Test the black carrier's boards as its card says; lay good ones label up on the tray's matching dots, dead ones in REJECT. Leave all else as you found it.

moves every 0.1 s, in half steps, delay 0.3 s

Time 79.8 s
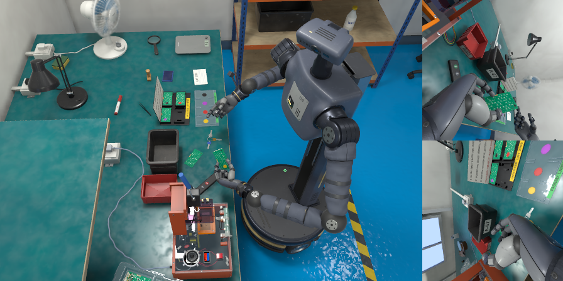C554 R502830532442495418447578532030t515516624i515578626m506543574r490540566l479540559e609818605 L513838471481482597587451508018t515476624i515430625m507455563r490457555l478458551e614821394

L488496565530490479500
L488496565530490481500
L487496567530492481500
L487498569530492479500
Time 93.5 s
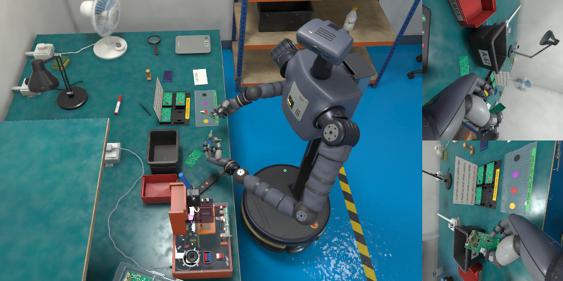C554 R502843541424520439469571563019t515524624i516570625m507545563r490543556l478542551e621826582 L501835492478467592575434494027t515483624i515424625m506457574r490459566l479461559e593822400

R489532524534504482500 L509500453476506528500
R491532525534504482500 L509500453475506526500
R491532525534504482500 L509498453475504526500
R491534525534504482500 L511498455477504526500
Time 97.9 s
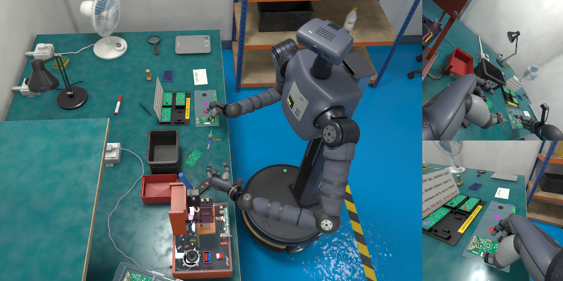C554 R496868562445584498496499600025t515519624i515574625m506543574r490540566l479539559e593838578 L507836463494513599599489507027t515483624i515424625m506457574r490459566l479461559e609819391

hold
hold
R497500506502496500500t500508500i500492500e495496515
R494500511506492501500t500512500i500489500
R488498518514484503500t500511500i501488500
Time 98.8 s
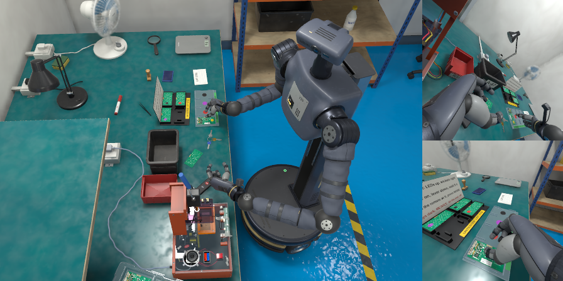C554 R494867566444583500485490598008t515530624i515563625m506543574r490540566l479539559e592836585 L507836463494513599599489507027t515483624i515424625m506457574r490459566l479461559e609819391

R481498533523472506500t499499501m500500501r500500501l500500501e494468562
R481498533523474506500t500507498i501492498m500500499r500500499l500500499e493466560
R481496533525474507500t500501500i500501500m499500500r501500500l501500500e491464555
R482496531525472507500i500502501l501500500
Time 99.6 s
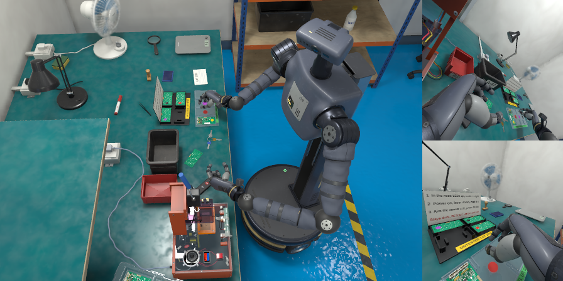C554 R486865580436576504452455575003t515534624i516560626m506543574r491540566l479539560e590822608 L507836463494513599599489507027t515483624i515424625m506457574r490459566l479461559e609819391

R481498533525472507500
R483498533525472507500e480456541
R483496533523474506500
R481498533524474505500
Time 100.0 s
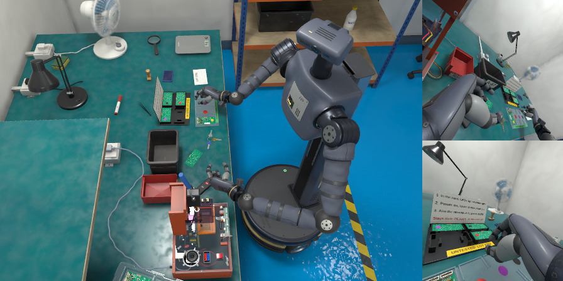C554 R482865587431572504441441555003t515534624i516560626m507544575r490540566l479539560e588814617 L507836463494513599599489507027t515483624i515424625m506457574r490459566l479461559e609819391

R481498533524474505500
R481498533523472506500
R481496533523472506500
R483496533523474506500
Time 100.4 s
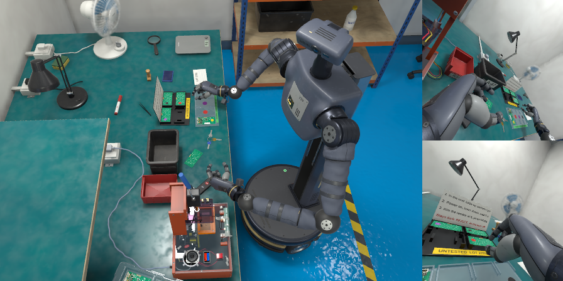C554 R478864594428569503435431531003t515534624i516560626m507544575r490540566l479539560e584805624 L507836463494513599599489507027t515483624i515424625m506457574r490459566l479461559e609819391

R486498530521478506500
R488498522515484505500
R491498513510490502500
R497498506506494501500
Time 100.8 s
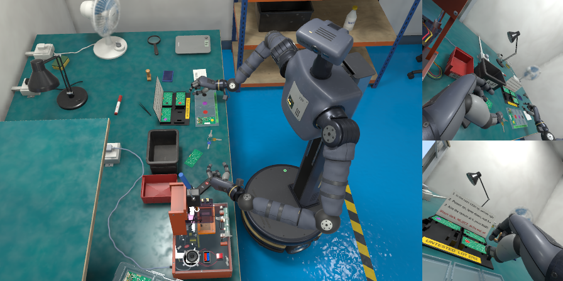C554 R474864601424565500435424506003t515534624i516560626m507544575r490540566l479539560e578798628 L507836463494513599599489507027t515483624i515424625m506457574r490459566l479461559e609819391

R500500502502498500500
hold
hold
R494508501
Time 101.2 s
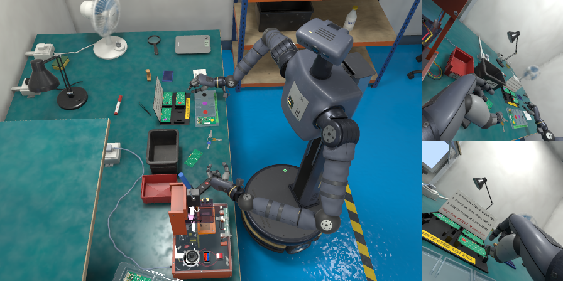C554 R473863602424565499435424499003t515534624i516560626m507544575r490540566l479539560e576796629 L507836463494513599599489507027t515483624i515424625m506457574r490459566l479461559e609819391

R486520499
R478534500500502500500
R474544499
R470542498
R470534498
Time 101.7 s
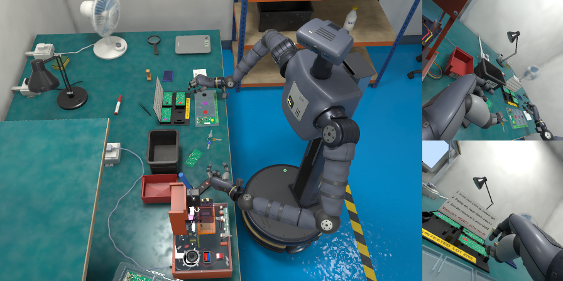C554 R471866602424564499436424500003t515534624i516560626m507544575r490540566l479539560e575801626 L508836463494513599599489507027t515483624i515424625m506457574r490459566l479461559e609819391

R474520499
R478508500500502500500
R482500501
R484500501t500499500
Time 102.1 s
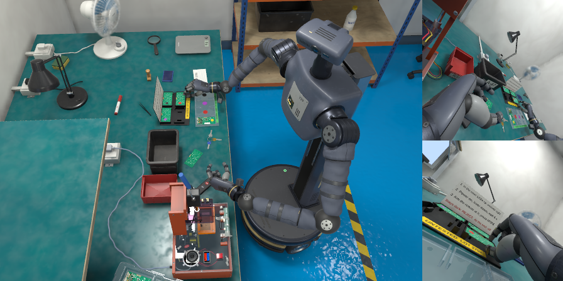C554 R465874602423564500436423500003t515534624i516560626m507544575r490540566l479539560e571809621 L507836463494513599599489507027t515483624i515424625m506457574r490459566l479461559e609819391

hold
hold
hold
hold
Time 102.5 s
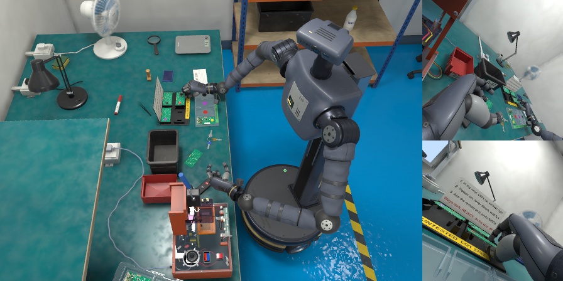C554 R461875602423564501436423501003t515534624i516560626m507544575r490540566l479539560e569810620 L507836463494513599599489507027t515483624i515424625m506457574r490459566l479461559e609819391

Rt500504501i500494500
hold
Rt500505500i501493499
Rt500507499i501494499
R500492500t500504499
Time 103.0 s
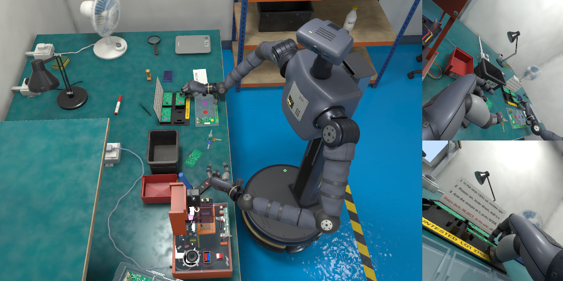C554 R461875602424564501436424501000t515535625i516558626m507544575r490540566l479539560e569810620 L507836463494513599599489507027t515483624i515424625m506457574r490459566l479461559e609819391

R500480500t501507498i502491497m500500498r500501498l500500498
R500466500t501510496i502486495m500500497r500500497
R500452500t501511496i502488495m500500497r500500497l500500497
R507450485502498502500t501511496i502488495m500500497r500500497
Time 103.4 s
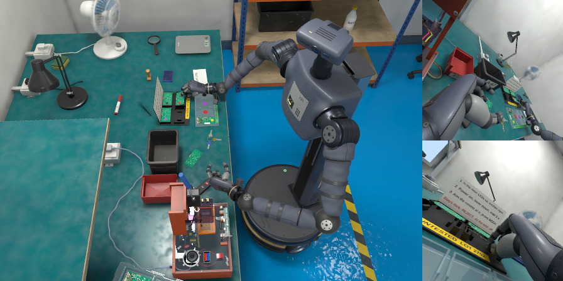C554 R461874602423564501436423501000t515539625i516555626m507544575r490540566l479539560e570810620 L507836463494513599599489507027t515483624i515424625m506457574r490459566l479461559e609819391

R516454458505496507500m500500497r500500497l501500497
R527466432508496510500m500500497r500500497
R537476411510494514500m500500497r500500497l500501498
R541482402510492514500m500500497r500500497l500500498
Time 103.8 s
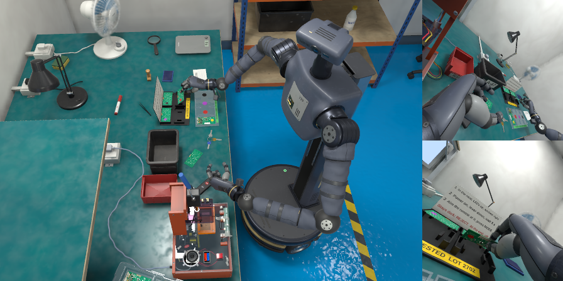C554 R462864600423564500436423499000t515541624i517552625m507544571r490540562l479539556e572804625 L507836463494513599599489507027t515483624i515424625m506457574r490459566l479461559e609819391

R542486400511492514500
R542486400511492516500m500500497r500501498l500501498
R542486398509492516500e514536470
R540484400510492514500
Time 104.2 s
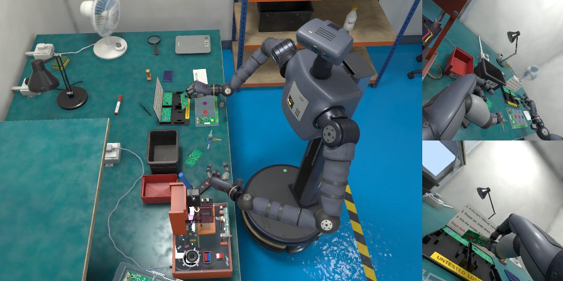C554 R469859581417556501444418491000t515541624i517552625m507544567r490540559l479540553e578809621 L507836463494513599599489507027t515483624i515424625m506457574r490459566l479461559e609819391

R540486400511492514500m500501498r499501499l500501499
R542486400511492514500
R542486400511492514500
R539486402511492514500t502511497r500501499
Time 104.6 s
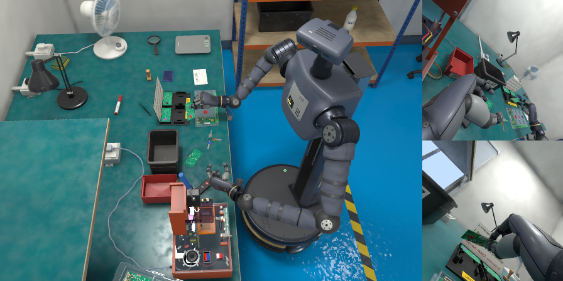C554 R478855560412547501454413481000t515541624i517552625m507544564r490541557l479541552e581817614 L507836463494513599599489507027t515483624i515424625m506457574r490459566l479461559e609819391

R540486400510492514500
R542486400510492514500
R541486402511492514500
R539486402511492514500
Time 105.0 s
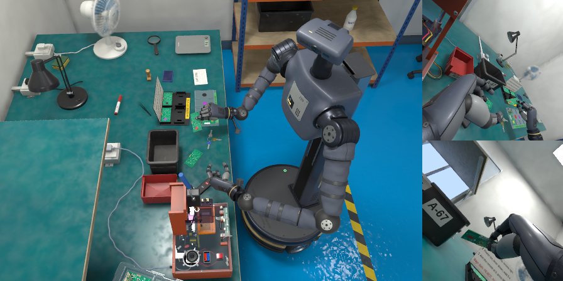C554 R486852539407537500465411471000t515541624i517552625m507545563r490542556l478542551e584826604 L507836463494513599599489507027t515483624i515424625m506457574r490459566l479461559e609819391

R539486402511492514500
R539486402511492514500
R539486402511492514500
R541486402510492514500e504526438
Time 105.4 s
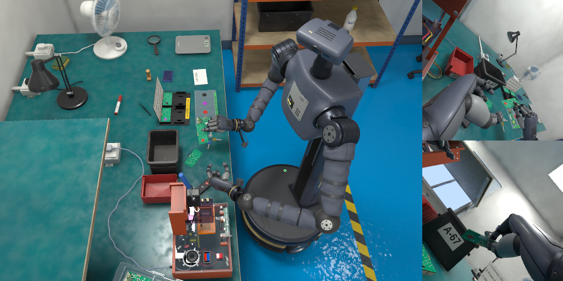C554 R495849517404527498476410463000t515541624i517553626m507545563r490542556l478542551e585833593 L507836463494513599599489507027t515483624i515424625m506457574r490459566l479461559e609819391

R541486402510492514500e504524438
R539486404511492514500e500520439
R536488407511492514500e497514442
R531490424508492512500
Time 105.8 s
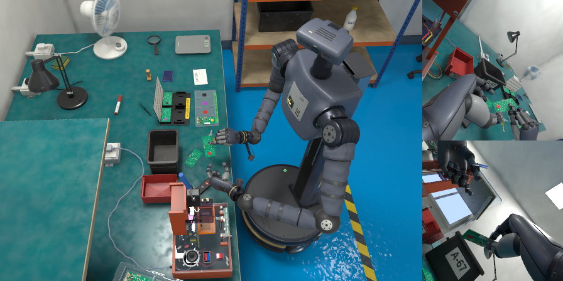C554 R503845496402517495487412454000t515541624i517553626m507545563r490542556l478542551e586838580 L507836463494513599599489507027t515483624i515424625m506457574r490459566l479461559e609819391

R522492447505494507500t503510496r500501500
R512494472503498505500
R504498489
R500500498500498500500
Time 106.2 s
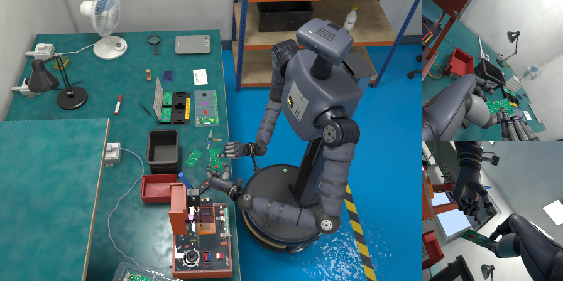C554 R510842478401508491498415448000t515541624i517553626m507545563r490542556l478542551e585841569 L507836463494513599599489507027t515483624i515424625m506457574r490459566l479461559e609819391

hold
hold
hold
L502506502504500501500
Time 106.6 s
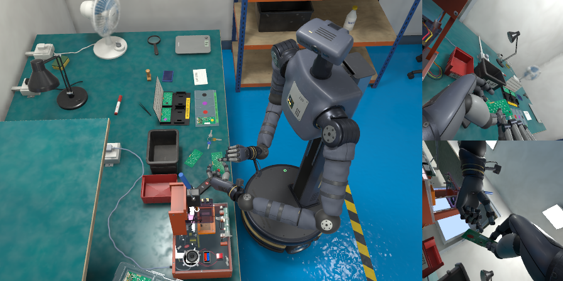C554 R511842475401507490500415447000t516541624i517552626m507545563r490543556l478542551e584841568 L507836463494513599599489507027t515483624i515424625m506457574r490459566l479461559e609819391

L501514506508500500500
L502526513515500499500
L503534515516500499500
L505534515515500499500
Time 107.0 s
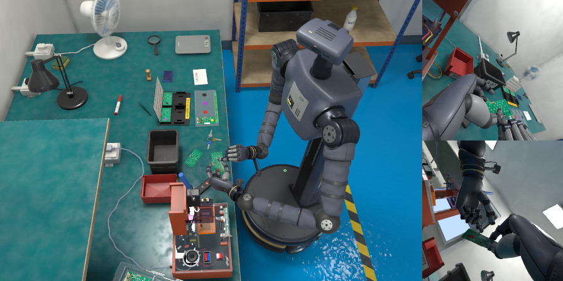C554 R511842475401507490500415447000t516541624i517552626m507545563r490543556l478542551e584841568 L508837464494511599599489507027t515483624i515424625m506457574r490459566l479461559e610821393

L503526515511500498500
L502518511506500499500
L501512506
L499504504
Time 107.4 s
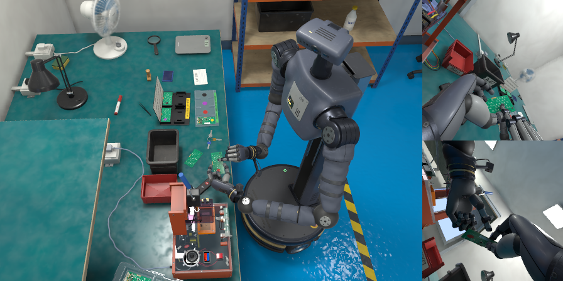C554 R511842475401507490500415447000t516541624i517552626m507545563r490543556l478542551e584841568 L508843467494501600599487506027t515483624i515424625m506457574r490459566l479461559e611828402

hold
hold
hold
Li500508500
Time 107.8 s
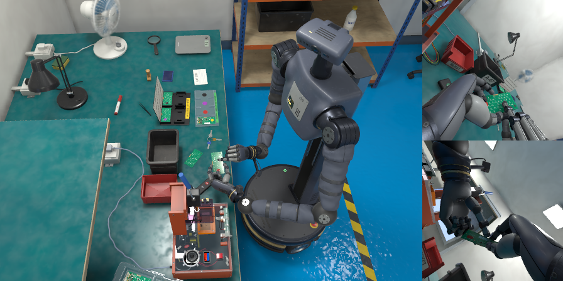C554 R511842475401507490500415447000t516541624i517552625m507545563r490543556l478542551e584841568 L508845468494499600599487505027t515483624i515424625m506457574r490459566l479461559e611829404

Li500512500
Li500512500
Lt500495500i500502499m500500499
Lt501486498i502508497m500500497r500500498l500500498
Lt502478495i503515494r500500497
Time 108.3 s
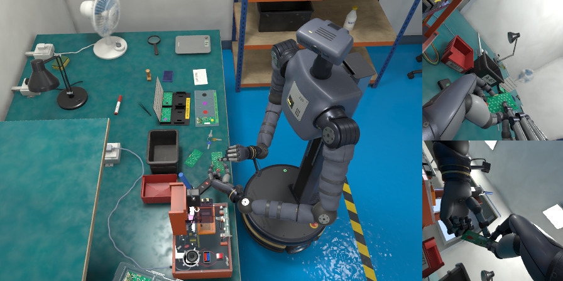C554 R511842475401507490500415447000t516541624i517552625m507545563r490543556l478542551e584841568 L508845468494499600599487505024t515483624i515431626m506457574r490459566l479461559e611829403

Lt502479495i503518494m500500497l501500497
Lt501488497i501511497m500500497r500500497
Lt500492498i500507498m500500497r500500497l501499497
Lm500500497
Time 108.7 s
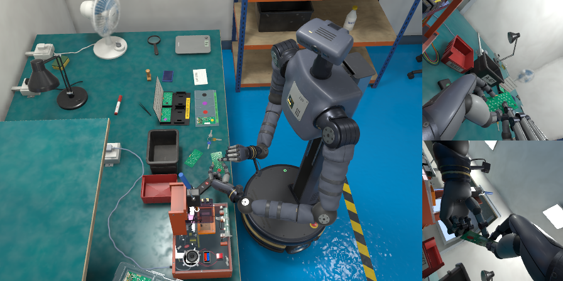C554 R511842475401507490500415447000t516541624i517552625m507545563r490543556l478542551e584841568 L508845468494499600599487505018t516478624i516431625m507457572r490459564l479461558e611829403

Lm500500497r499500497l500500498
Rt502505498i501494498 Lm500500497l500500498
R502500500t499500500i500499500 Lm500500497r500499497l500500498
Rt500499500i500502500
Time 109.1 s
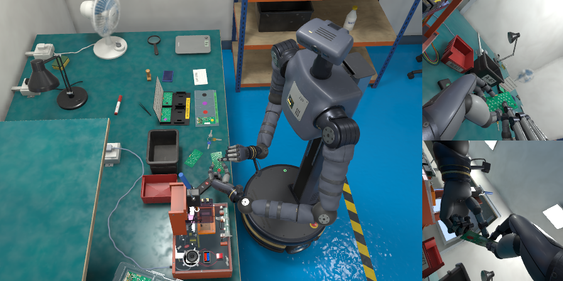C554 R511842475401507490500415447000t516541624i517552625m507545563r490543556l478542551e584841568 L508845468495499600599487505019t515478624i516431625m507457568r491459561l479460554e611829403

R504498501t500497500i500503500 Lm500499498r500499498l500499499
R510498500t501496500i500504500
R524496501t500492500i499508500m500500502r500499502l500499501e500500508
R540494502t500485500i498515500m500497504r500498504l500498504e504498513 Lm500499499r500499499l500499499
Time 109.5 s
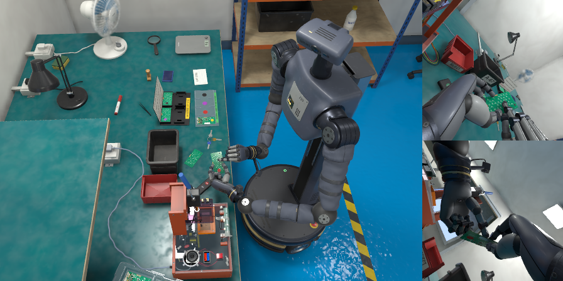C554 R512842475401507490500415447000t515539624i517554626m507545563r490543556l478542551e585841568 L508845468495499600599487505019t515478624i515431625m507457565r490459558l479460552e611829403

R556494505t499478500i498522499m500499507r500499503l500499503e520496514
R558494505t500480500i499520500m500500504r500499506l501499505 L503496494498500500500
R548494503t500487500m500501506l501499504 L508488481494500501500
R536496501498502498500m500500505r500499505l501499504 L516474460487500504500
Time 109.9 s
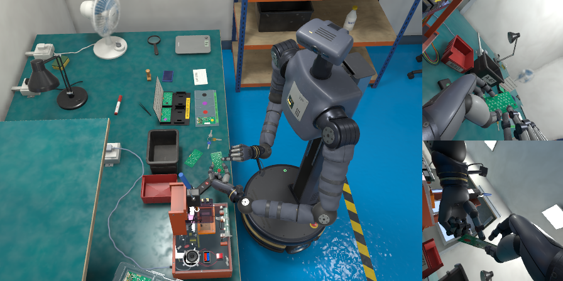C554 R518841475401507490500415447012t515528624i516566626m507543566r490541559l478540554e587840571 L508845468494499600599487505019t515478624i515431625m507455563r490458556l478459551e611829403

R525500499493504493500i500502500r500500502l500500502 L524458437477502506500
R509504494484506487500r500500502 L532456419470502506500t501491499i501509498r499499500
R492510490477510481500l500500501 L536468407466502508500t501488498i502512497e537426426
R480512490474512479500 L539490404466502508500t501486497i502514496
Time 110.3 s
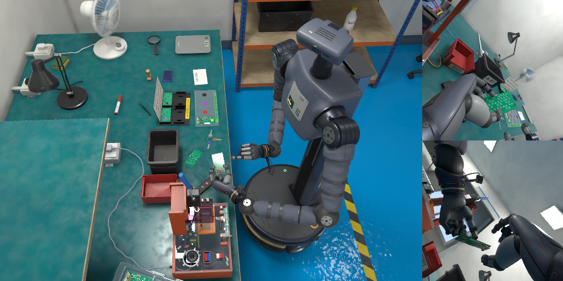C554 R527840476401508491498415448036t515511624i515582626m507543573r490540565l479539558e592840571 L511842462494506600599489506020t515478624i515431625m507455563r490458556l478458551e615823395

R475514491474512477500 L535510403466504508500t501483496i502517496
R475514491472512476500 L529524402468504506500t502481495i502519494
R475514491472512476500 L520524398473502505500t502483496i502517495r500500499
R475512491472512476500 L508518396477502504500t501491498i501509498m500500499
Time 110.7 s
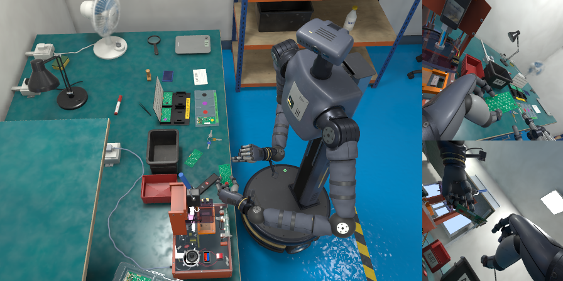C554 R526843474402520495483408464037t515511624i515583626m507543574r490540566l479539560e595841563 L518838442495530595600496507019t515478624i516431625m507455563r490457556l478458551e623809382

R475514491472512474500e499500461 L498512394481502502500t500492498i500507498e492478486
R475514491472512474500e480502468 L492506395485502503500t501491498i501509498e484482487
R475514491472512476500e464504473 L491504398487502502500t500492498i501507498
R475514491472512476500e460504474 L492502417488502500500
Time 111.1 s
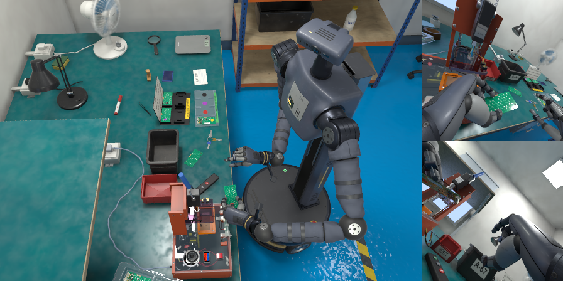C554 R520846473407537498464408485037t515511624i515583626m507543574r490540566l479539560e596841554 L522843420495548587600501505019t516478624i516431625m507455562r490457556l478458551e625803379

R475514493474512477500e458504476 L493502442492500500500
R475514493474512477500e457502478 L496502469496500501500
R473514493472512474500e455502479 L498500487
R473514493472512474500e455500481 L500498498498500500500
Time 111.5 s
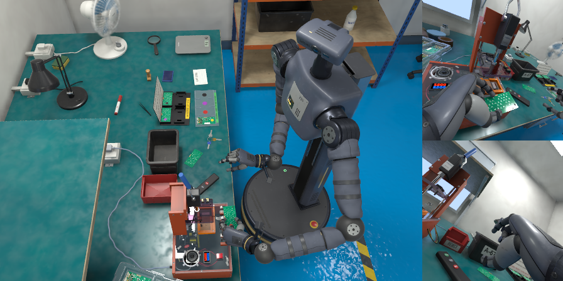C554 R515850471415552496448415508037t515511624i515583626m507543574r490540566l479539560e588842549 L520844400496556583600502504020t515478624i516431625m507455562r490457556l478458551e621801377

R475512493472512476500e454498483
R475514493472512476500e454496485
R474514495472512476500e452496487
R473516495474512475500e451494489
